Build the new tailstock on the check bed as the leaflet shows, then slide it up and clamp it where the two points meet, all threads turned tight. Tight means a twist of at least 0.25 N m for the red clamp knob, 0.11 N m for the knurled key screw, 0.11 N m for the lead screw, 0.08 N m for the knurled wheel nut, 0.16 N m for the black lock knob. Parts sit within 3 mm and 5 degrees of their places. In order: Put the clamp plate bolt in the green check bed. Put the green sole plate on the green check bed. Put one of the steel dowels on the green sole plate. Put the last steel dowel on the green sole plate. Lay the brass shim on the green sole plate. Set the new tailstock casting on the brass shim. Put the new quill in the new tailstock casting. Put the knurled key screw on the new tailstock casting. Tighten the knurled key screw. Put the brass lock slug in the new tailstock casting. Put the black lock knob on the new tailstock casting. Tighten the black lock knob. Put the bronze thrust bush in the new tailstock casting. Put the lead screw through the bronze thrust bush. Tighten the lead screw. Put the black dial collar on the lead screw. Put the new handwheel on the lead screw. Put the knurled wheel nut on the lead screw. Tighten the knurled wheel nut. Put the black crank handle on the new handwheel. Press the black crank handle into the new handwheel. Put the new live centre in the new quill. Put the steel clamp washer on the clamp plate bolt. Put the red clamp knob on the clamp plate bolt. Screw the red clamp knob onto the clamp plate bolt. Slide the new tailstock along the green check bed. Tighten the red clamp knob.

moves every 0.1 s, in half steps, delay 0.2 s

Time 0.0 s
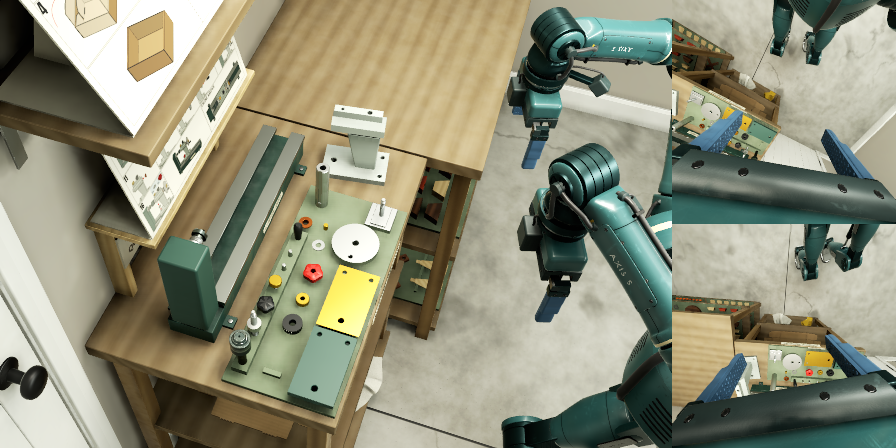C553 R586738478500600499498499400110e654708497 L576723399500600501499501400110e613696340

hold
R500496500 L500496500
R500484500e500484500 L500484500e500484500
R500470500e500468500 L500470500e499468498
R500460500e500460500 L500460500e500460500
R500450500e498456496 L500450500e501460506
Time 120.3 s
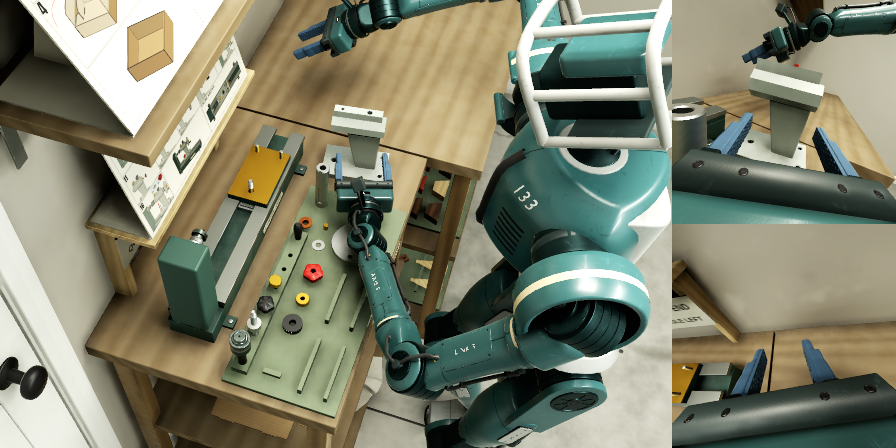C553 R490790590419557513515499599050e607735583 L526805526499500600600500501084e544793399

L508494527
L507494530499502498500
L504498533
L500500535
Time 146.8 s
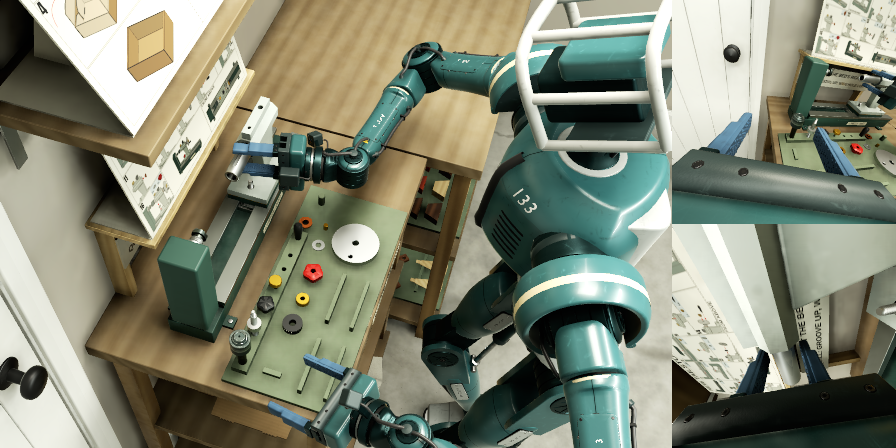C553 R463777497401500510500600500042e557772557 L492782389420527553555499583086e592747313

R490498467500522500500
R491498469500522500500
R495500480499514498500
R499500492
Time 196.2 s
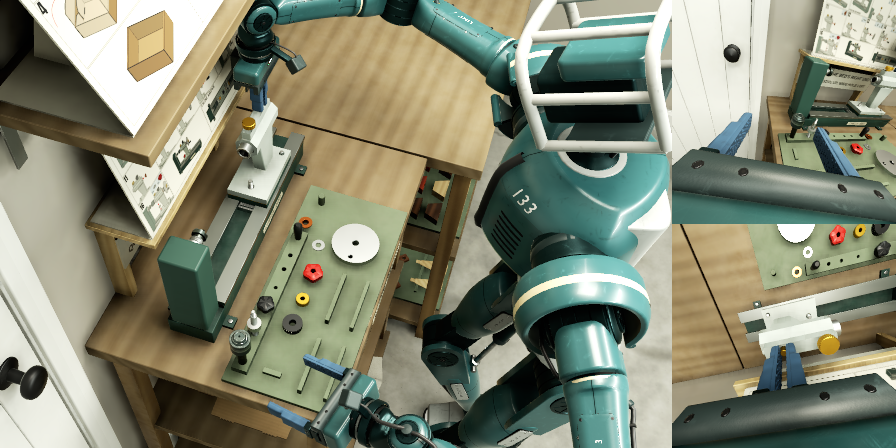C553 R474768522501600499469500405008e539728555 L492782389420527553555499583086e592747313

hold
R500498500
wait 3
R500500500500500500514
hold
hold
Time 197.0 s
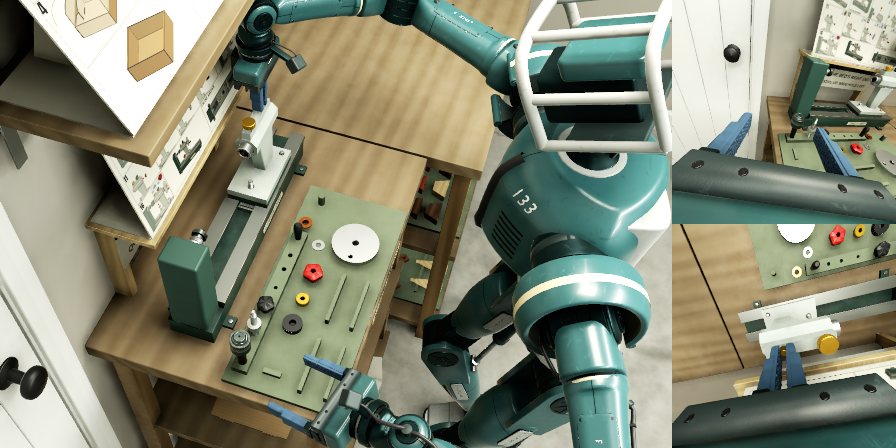C553 R474767522501600499469500405008e539728555 L492782389420527553555499583086e592747313

hold
R499494498
R501482497
R508470483500492500526
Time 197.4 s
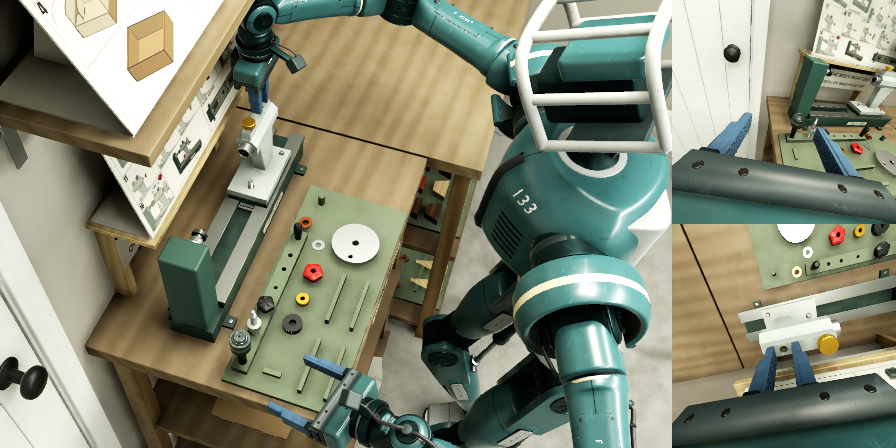C553 R474767522501600499469500405022e539728555 L492782389420527553555499583086e592747313

R523466453500476500500e497478493
R532482424500464500500
R529514413501460502500
R519544410500460500500
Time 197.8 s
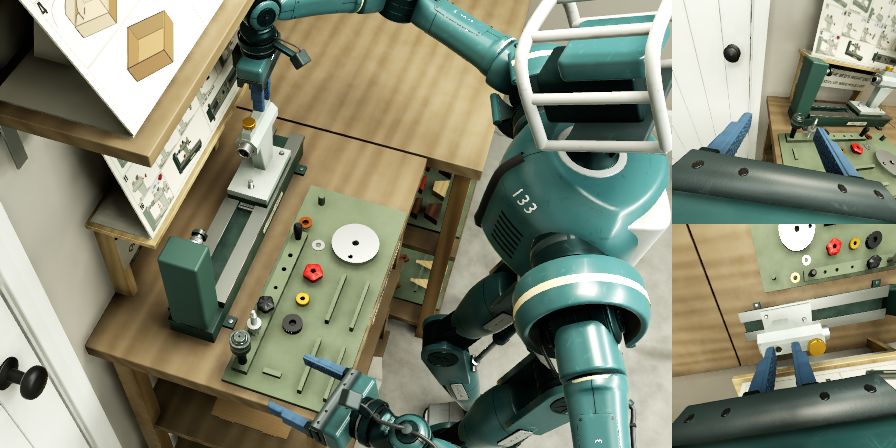C553 R476762517501600499477500403022e539725554 L492782389420527553555499583086e592747313

R510560414500462500500
R506566416500466500500
R505568419500470500500
R504568421500470500500
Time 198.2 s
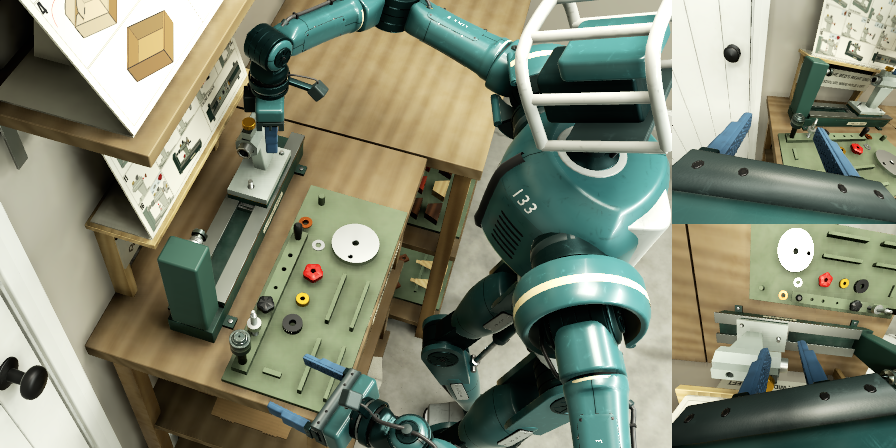C553 R481769497501600500507500400043e534728549 L492782389420527553555499583086e592747313

R501568423500470500500e474526452
R500570421498470501500e474526446
R499568419498472501500e477530443
R497568420500472500500e477532434
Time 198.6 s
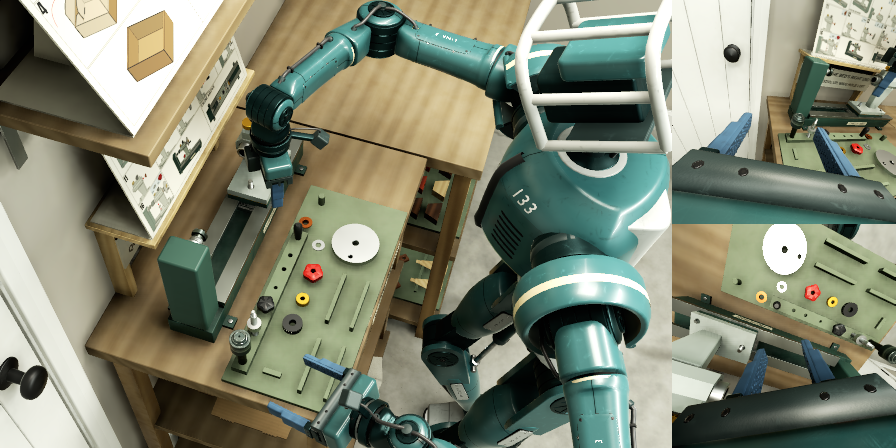C553 R482785479501600501530500405048e528735538 L492782389420527553555499583086e592747313

R495568421500472500500e479530428
R493570420501474502500
R490570423499474503500
R489564432498476501500
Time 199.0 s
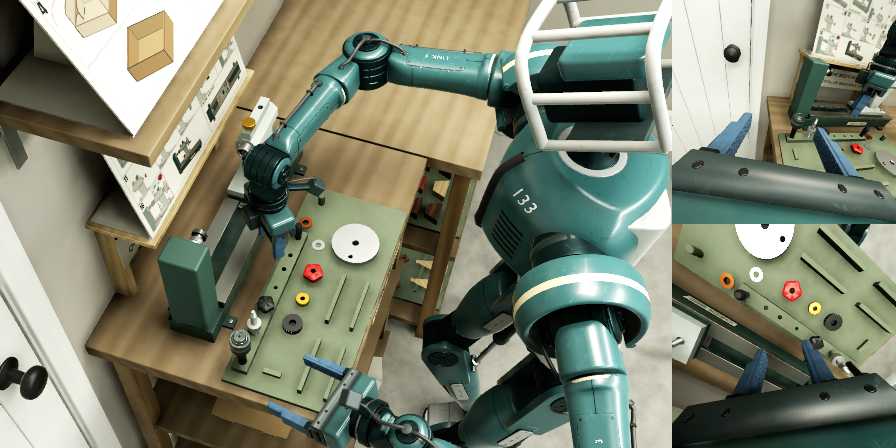C553 R481800461501600501551500414048e522741524 L492782389420527553555499583086e592747313

R491552449500484500500
R492534468501492502500
R496514486
hold
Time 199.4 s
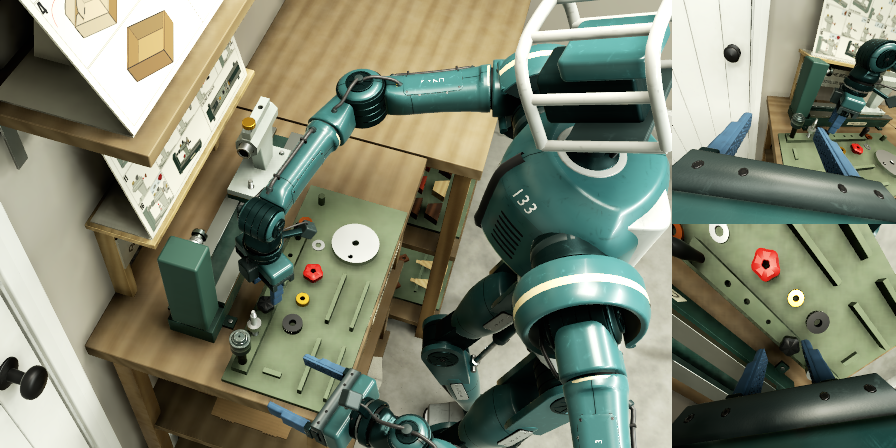C553 R479814447501600501565500424048e521749508 L492782389420527553555499583086e592747313

hold
hold
R500506500
R500514500
